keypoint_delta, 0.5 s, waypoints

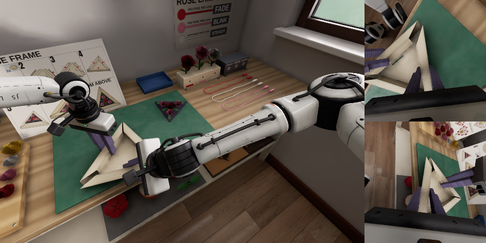R -166 470 240, -64 72 25, -24 -50 83, 28. L -263 480 329, 0 100 0, -97 0 25, 28. Base. Head -6 46. Camera 1273, 0 72 70, 100 0 0

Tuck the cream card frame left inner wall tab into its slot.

R489492536513508458513532459 L500502500504499498496499500 B500500500
